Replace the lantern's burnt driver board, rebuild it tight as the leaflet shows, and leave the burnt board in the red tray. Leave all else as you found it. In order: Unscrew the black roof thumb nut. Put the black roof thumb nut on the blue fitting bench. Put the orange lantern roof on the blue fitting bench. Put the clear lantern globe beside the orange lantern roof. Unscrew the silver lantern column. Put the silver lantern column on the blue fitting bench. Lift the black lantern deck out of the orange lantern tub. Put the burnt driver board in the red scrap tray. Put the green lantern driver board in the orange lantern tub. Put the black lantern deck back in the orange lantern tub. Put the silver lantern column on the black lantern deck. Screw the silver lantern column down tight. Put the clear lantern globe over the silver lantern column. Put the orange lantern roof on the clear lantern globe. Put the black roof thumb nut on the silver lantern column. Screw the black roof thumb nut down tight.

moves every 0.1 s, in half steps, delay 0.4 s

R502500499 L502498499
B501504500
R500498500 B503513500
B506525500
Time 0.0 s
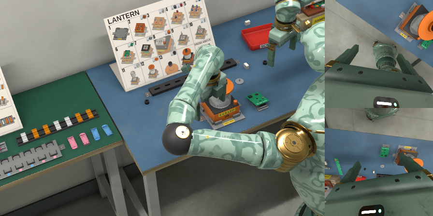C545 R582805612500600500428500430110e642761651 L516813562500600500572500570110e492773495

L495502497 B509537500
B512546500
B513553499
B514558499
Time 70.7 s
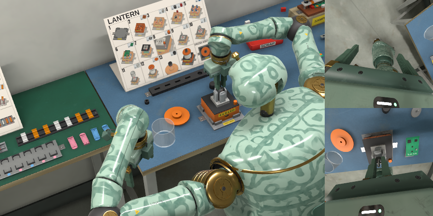C545 R529834608500600500592500540015e598789629 L461813501500600500546500589110e446777432

R502498499500614500500
R502498499500610500500
R502500499500594500500
R500500500500570500486
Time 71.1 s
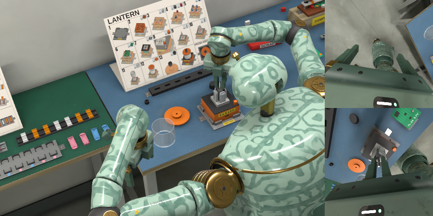C545 R529834608500600500584500446015e597795629 L461813501500600500546500589110e446777432

R500500500500536500500
R500500500500500500500
R502500499500466500500
R502500499500438500500
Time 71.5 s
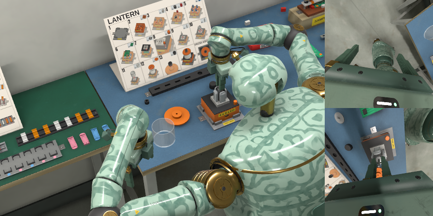C545 R529834608500600500529500404015e596798629 L461813501500600500546500589110e446777432

R502500499500412500500
R502500499502396499500
R502500499502388499500
R502500499500386500500
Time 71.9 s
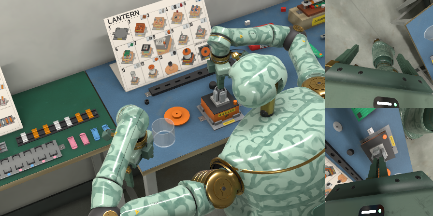C545 R529834608500600500524500403005e596799629 L461813501500600500546500589110e446777432

R502500499500386500500
R502500499502386499500
R502500499502386499500
R502500499500386500500
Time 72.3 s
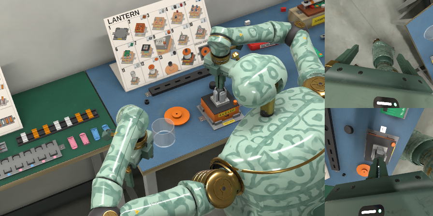C545 R529834608500600500584500446005e597794629 L461813501500600500546500589110e446777432

R502500499500388500500
R503500497500386500500
R503500497500386500500
R503500497500384500500
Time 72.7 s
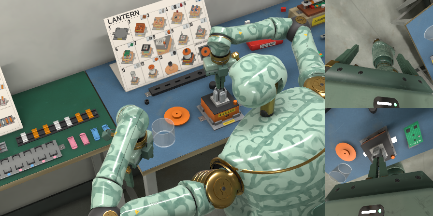C545 R529834608500600500595500530005e598789629 L461813501500600500546500589110e446777432

R502500499500386500500
R502502499500386500500
R503502500500386500500
R503502500500386500500
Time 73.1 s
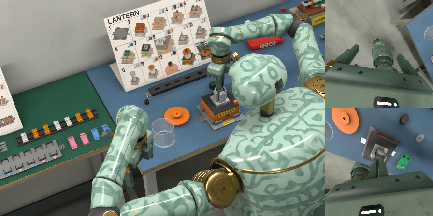C545 R529834608500600500538500592005e598784629 L461813501500600500546500589110e446777432

R503502500500386500500
R502502499500388500500
R502502499500386500500
R502502499500386500500
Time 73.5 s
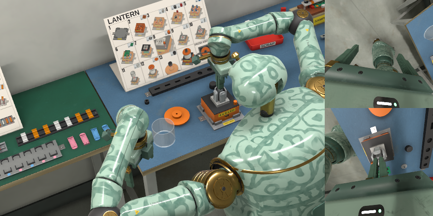C545 R529834608500600500454500589005e599781628 L461813501500600500546500589110e446777432

R502502499500386500500
R502502499499388498500
R502502499499404498500
R502502499500426500500
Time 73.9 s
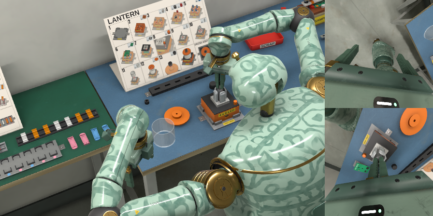C545 R529833608500600500403500522005e599777627 L461813501500600500546500589110e446777432

R502502499500458500500
hold
hold
R500500500500500500500
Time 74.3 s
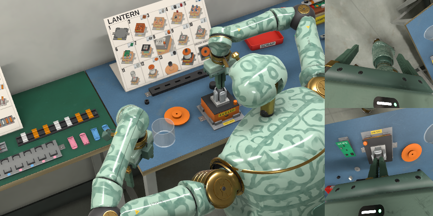C545 R529833608500600500416500445005e599775627 L461813501500600500546500589110e446777432

hold
hold
hold
R502500499500506500510
R502502499500514500500
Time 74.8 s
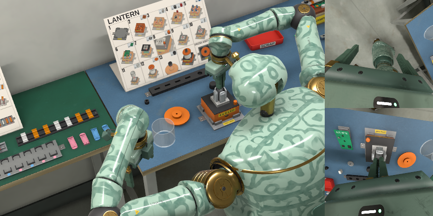C545 R529833608500600500428500430005e599774627 L461813501500600500546500589110e446777432

R500502500500536500500
R500500500500560500500
R502498499500586500500
R502498499500604500500
R500498500500612500500
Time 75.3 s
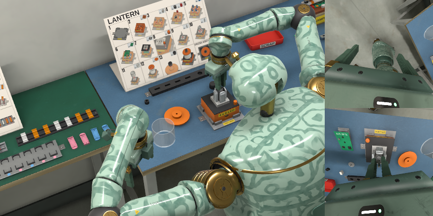C545 R529834608500600500425500434015e599775627 L461813501500600500546500589110e446777432

R500500500500614500500
R500500500500612500500
R502500499500614500500
R502498499501614502500
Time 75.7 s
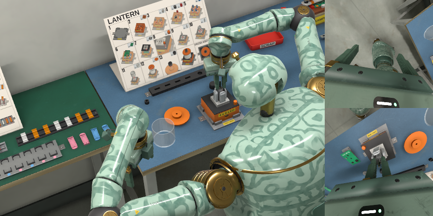C545 R529834608501600500400501501015e599777627 L461813501500600500546500589110e446777432

R502498499501612502500
R500500500500614500500
R500500500500614500500
R500498500500614500500
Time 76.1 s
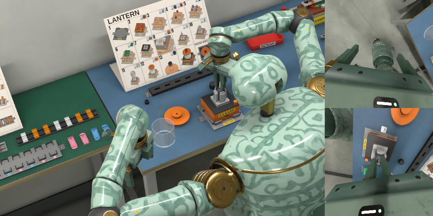C545 R529834608501600500428501570015e599780628 L461813501500600500546500589110e446777432

R502498499500614500500
R502500499500614500500
R502500499500614500500
R502500499500614500500
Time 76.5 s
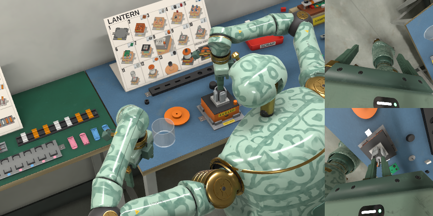C545 R529834608500600500507500600015e599784629 L461813501500600500546500589110e446777432

R500500500500614500500
R500498500500614500500
R500498500502614499500
R502500499502612499500
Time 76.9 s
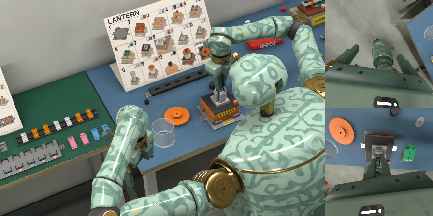C545 R529834608500600499581500559015e598788629 L461813501500600500546500589110e446777432

R502500499500614500500
R502498499500614500500
R502498499500610500500
R500500500500594500500
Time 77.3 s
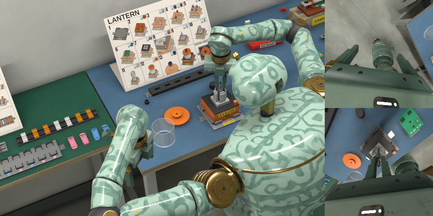C545 R529833608500600500594500466015e597793629 L461813501500600500546500589110e446777432

R500500500500570500486
R502500499500534500500
R502500499500500500500
R502500499500466500500
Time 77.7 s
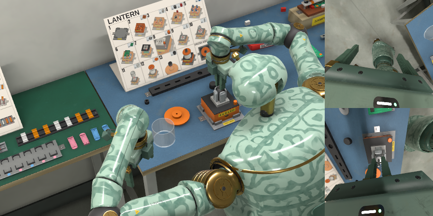C545 R529833608500600500536500407015e596798629 L461813501500600500546500589110e446777432

R502500499500440500500
R502500499500412500500
R502500499500394500500
R502500499500388500500
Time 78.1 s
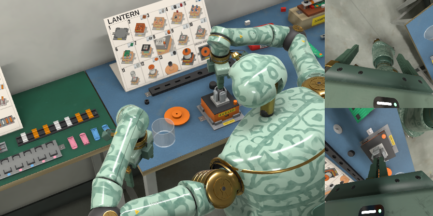C545 R529833608500600500516500401004e595799629 L461813501500600500546500589110e446777432

R502500499502388499500
R502500499502384499500
R502500499500386500500
R502500499500386500500
